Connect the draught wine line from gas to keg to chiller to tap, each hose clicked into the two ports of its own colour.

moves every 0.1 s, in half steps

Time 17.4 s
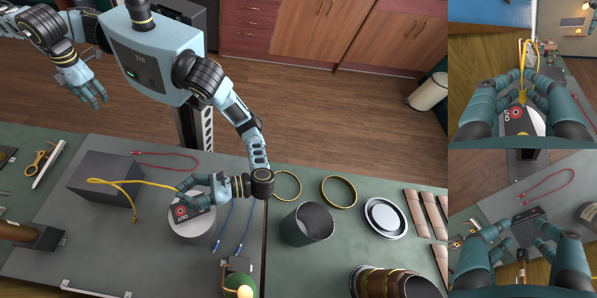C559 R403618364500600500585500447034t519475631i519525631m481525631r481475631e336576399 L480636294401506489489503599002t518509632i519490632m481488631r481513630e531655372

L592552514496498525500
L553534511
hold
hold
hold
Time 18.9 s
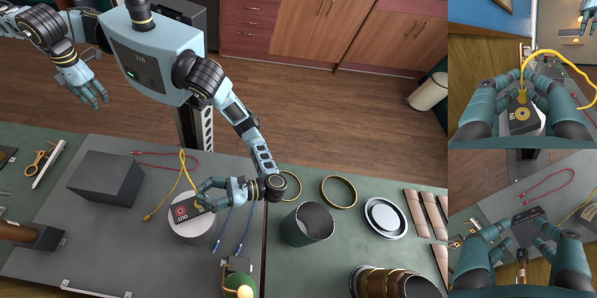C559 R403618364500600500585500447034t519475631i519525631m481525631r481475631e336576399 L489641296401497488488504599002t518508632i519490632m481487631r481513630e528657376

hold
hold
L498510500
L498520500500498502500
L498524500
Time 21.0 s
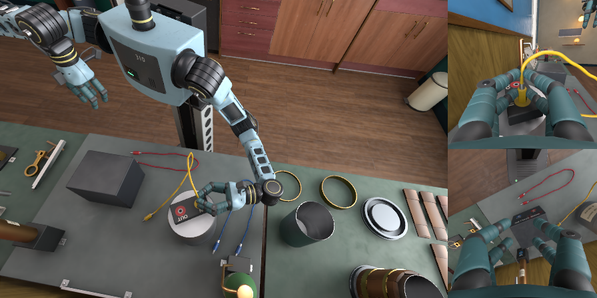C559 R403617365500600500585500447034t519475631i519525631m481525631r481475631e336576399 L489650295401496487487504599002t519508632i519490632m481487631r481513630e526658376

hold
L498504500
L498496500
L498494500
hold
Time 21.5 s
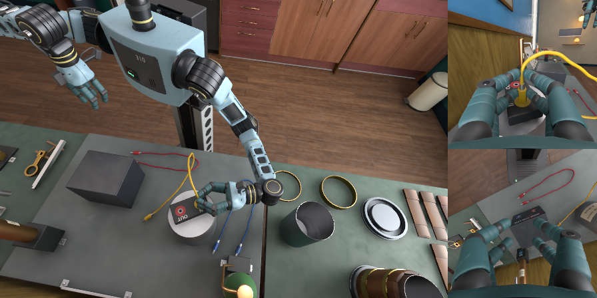C559 R403618364500600500585500447034t519475631i519525631m481525631r481475631e336577399 L489650295401497487487503599002t519508632i519490632m481487631r481513630e526658376

hold
hold
hold
L498496502
Lt500476485i500535476m500532480r500469481
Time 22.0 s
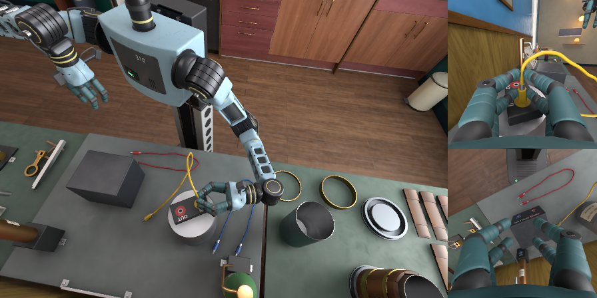C559 R403617364500600500585500447034t519475631i519525631m481525631r481475631e336576399 L489650295401497487487503599002t519508632i519490632m481487631r481513630e526658376

Lt500494494i500514491m500513493r500487493
Lt500512499i500491498m500493500r500507500
Lt500516499i500484499m500488500r500512500
Lt500518500i500481500m500486500r500513500
Lt500510500i500488501m500490501r500510501
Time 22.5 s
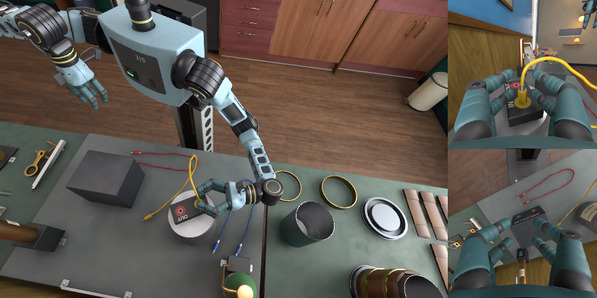C559 R403618364500600500585500447034t519475631i519525631m481525631r481475631e336576399 L489650295401497487487503599032t518525631i519477631m481476631r481524631e526658376

Lt500503500i500496500m500496500r500504500
L502498502t500499500
L527482503m500501500r500499500
L564460505
L558442494499506496500
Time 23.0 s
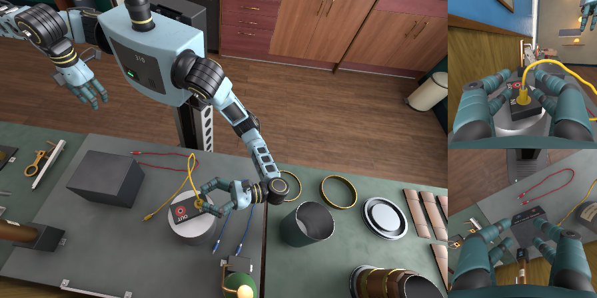C559 R403618364500600500585500447034t519475631i519525631m481525631r481475631e336576399 L495646295401497487487503599035t518526631i519475631m481475631r481525631e528657376

L522436478501514494500
L483442464500526488500
L461452462501536484500
L455462465498542478500e539450398
L454466468498544476500
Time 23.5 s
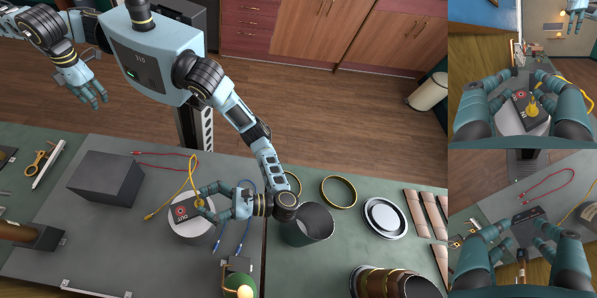C559 R403618364500600500585500447034t519475631i519525631m481525631r481475631e336576399 L491637289401507509509503600035t518525631i519475631m481475631r481525631e536651360

L452470470496544476500
L452472472496544476500
L448478473494544477500
L447482475492544477500
L445488477490546477500e488424401
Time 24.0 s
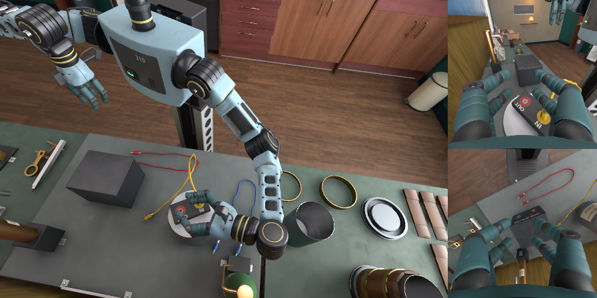C559 R403618364500600500585500447034t519475631i519525631m481525631r481475631e336576399 L481633283411523540541503591035t518525631i519475631m481475631r481525631e538638338

L444494482488544480500e479424406
L445502486486544480500e466434413
L445510489486544480500e451448421
L444516494484544480500e440462427
L443520498482544481500e444456435
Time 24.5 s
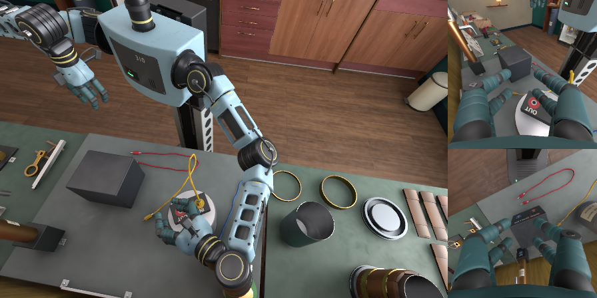C559 R403618364500600500585500447034t519475631i519525631m481525631r481475631e336576399 L470635281432538563568503573035t518525631i519475631m481475631r481525631e530626321

L446526504483544483500e449446440
L448528507481546483500e452438450
L453532510481546485500e449442454
L455536512479544485500e448448459
L458538514477544488500e447458465
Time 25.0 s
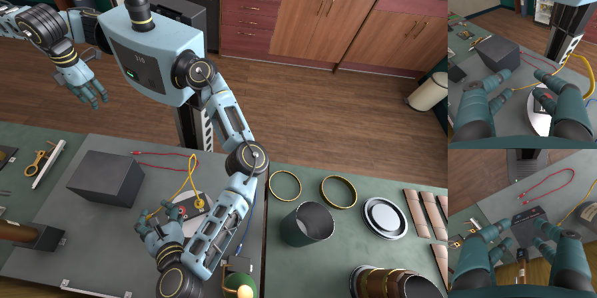C559 R403618364500600500585500447034t519475631i519525631m481525631r481475631e336576399 L460642282459552574588503547035t518525631i519475631m481475631r481525631e520615310

L458540516477546488500e444466471
L461540519476546490500e444478473
L461542519476546492500e448484481
L463542521477546494500
L463544521477546494500
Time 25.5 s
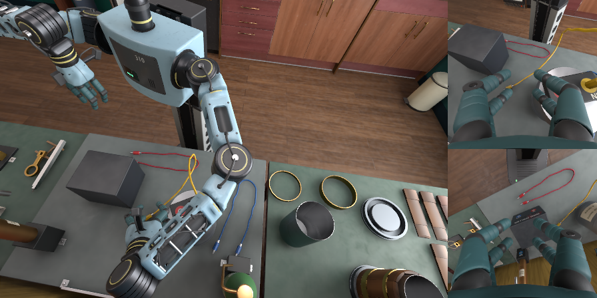C559 R403618364500600500585500447034t519475631i519525631m481525631r481475631e336576399 L454650285484565575598503519035t518525631i519475631m481475631r481525631e509611305

L463544523475546496500e455494488
L463544523475546498500e457492489
L465542522476546500500
L465544522476546500500
L465544522476546502500
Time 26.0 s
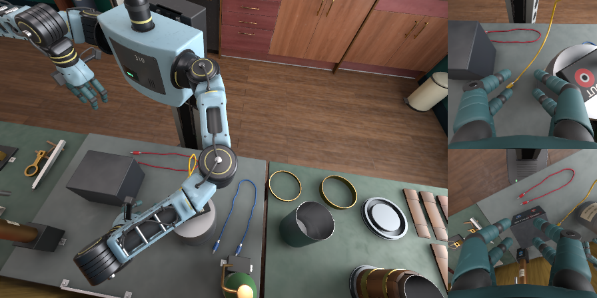C559 R403618364500600500585500447034t519475631i519525631m481525631r481475631e336576399 L446660289509577563599502483035t518525631i519475631m481475631r481525631e501610303

L465546522476546504500
L467546522477546506500
L469546520477546508500
L469546520477546510500
L471548519477546510500
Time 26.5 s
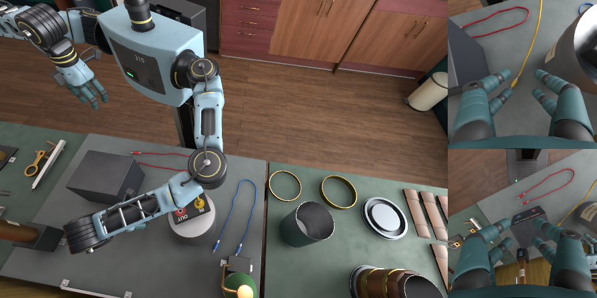C559 R403618364500600500585500447034t519475631i519525631m481525631r481475631e336576399 L440670292523587544588501452035t518525631i519475631m481475631r481525631e496612303

L473548519480546512500
L475550519480546514500e488504500
L478552516480546516500e494506501
L482554513482548515500
L486554511483548517500
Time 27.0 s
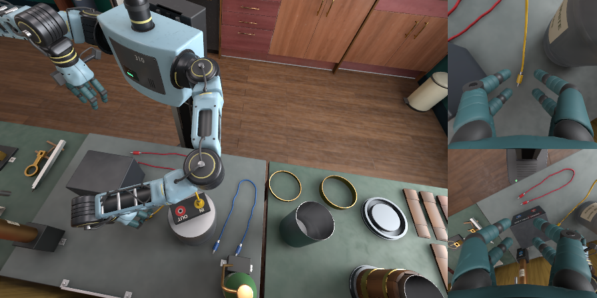C559 R402618364500600500585500447034t519475631i519525631m481525631r481475631e336576399 L436681295526594524568501426035t518525631i519475631m481475631r481525631e494614303

L489554508485546517500
L493542507488536514500
L497526505
hold
hold
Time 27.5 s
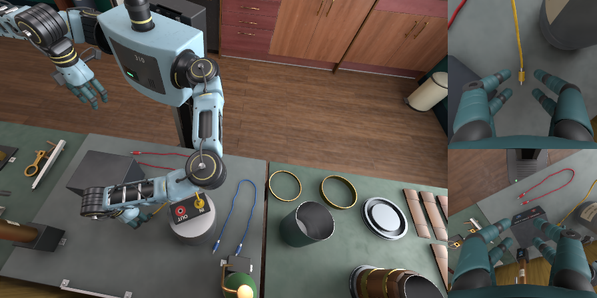C559 R403618364500600500585500447034t519475631i519525631m481525631r481475631e336576399 L434688295522596514552500415035t518525631i519475631m481475631r481525631e495616304

hold
L500498502498500500500
hold
hold
L510528510498500502500m500501500
L517558517497500505500t500493498i500511497m500511497r500489497
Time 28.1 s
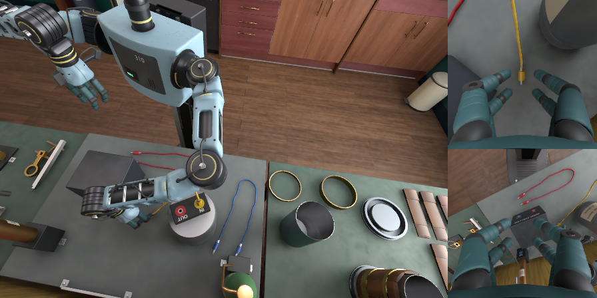C559 R403618364500600500585500447034t519475631i519525631m481525631r481475631e336576399 L434688295522597513552500415035t518525631i519475631m481475631r481525631e495616304

L522584520497500507500t500496500i500503500m500503500r500497500
L522590518497500507500t500492498i500513496m500513496r500487496
L519576515497500505500t500502501i500498501m500499501r500502501
L514556510t500502501m500497501
L507532507
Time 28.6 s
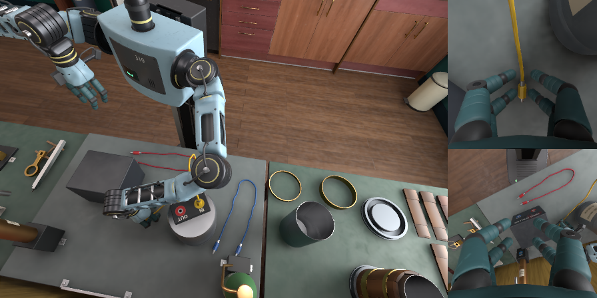C559 R403618364500600500585500447034t519475631i519525631m481525631r481475631e336576399 L438704298519598512552500415024t518521630i519481630m481482630r481519630e498623306

hold
hold
Lr500501501
hold
hold
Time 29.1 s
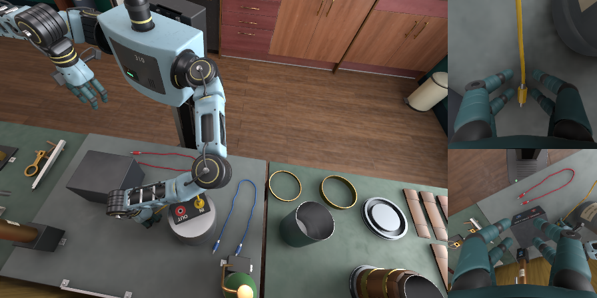C559 R403618364500600500585500447034t519475631i519525631m481525631r481475631e336576399 L439706299518598511552500415028t518522631i519478631m481479631r481522631e498623306

hold
hold
hold
L500500500
hold
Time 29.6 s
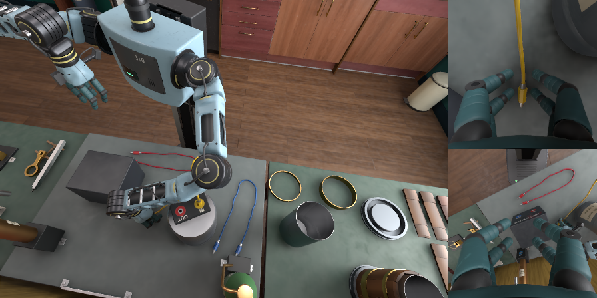C559 R403618364500600500585500447034t519475631i519525631m481525631r481475631e336576399 L439706299518598511552500415028t518522631i519478631m481479631r481522631e498623306

hold
hold
hold
hold
Lt500498500i500501500m500501500r500497499
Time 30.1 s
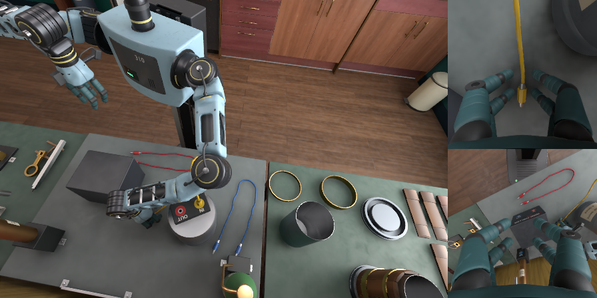C559 R403618364500600500585500447034t519475631i519525631m481525631r481475631e336576399 L439707298518598511552500415028t518522631i519478631m481479631r481522631e498624306

Lt500495500i500504500m500504500r500494499
hold
Lt500495500m500504500r500496500
Lt500495500i500504500m500504500r500496500
Lt500495500m500504500r500496500
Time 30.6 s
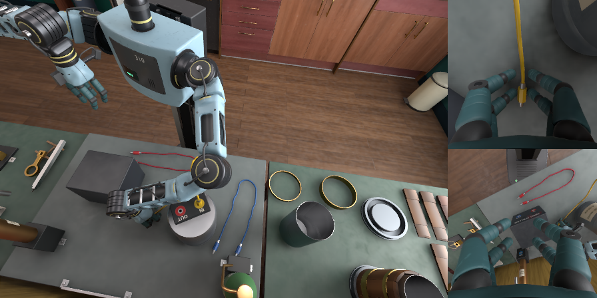C559 R403618364500600500585500447034t519475631i519525631m481525631r481475631e336576399 L439707298518598511552500415016t518515631i519483631m481484631r481516631e498624306

Lt500495500i500504500m500504500r500496500
Lt500495500i500504500m500501500r500499500
Lt500495500m500499500r500501500
Lt500495500i500504501
Lt500495500i500504501
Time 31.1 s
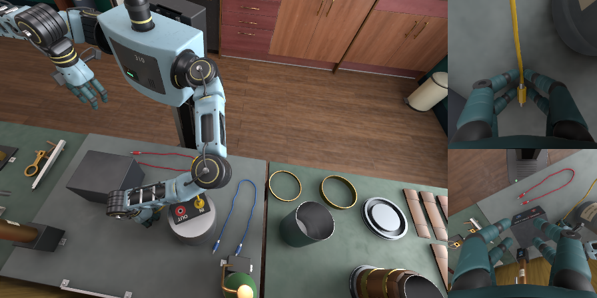C559 R403618364500600500585500447034t519475631i519525631m481525631r481475631e336576399 L439707298518598511552500415004t518508631i519488631m481483631r481516631e498624306

Lt500495500i500504500
Lt500495500i500506500
Lt500493499i500507499
hold
Lt500490495i500513494m500510496r500490496
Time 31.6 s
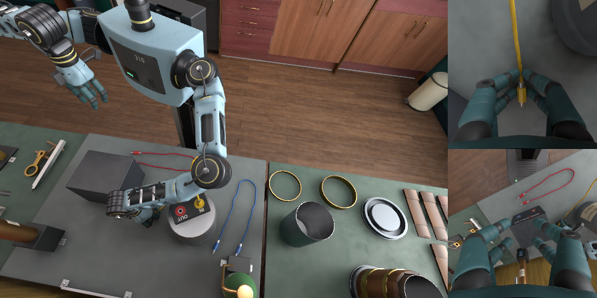C559 R403618364500600500585500447034t519475631i519525631m481525631r481475631e336576399 L439707298518598511552500415002t518506633i519488633m481483631r481516631e498624306

Lt500480489i500528484m500526488r500475488
Lt500472481i500540471m500537477r500464477
L500496502t500471480i500541469m500537476r500464476
L500466502
L502422502e519464491
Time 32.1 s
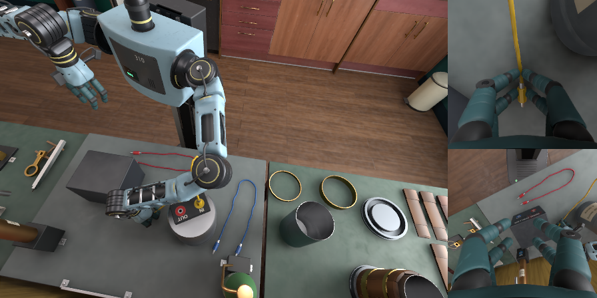C559 R402618364500600500585500447034t519475631i519525631m481525631r481475631e336576399 L439705298518598511552500415001t518506632i519489632m481487630r481512630e498623306

L502416502e516460489
L502440502
hold
hold
hold
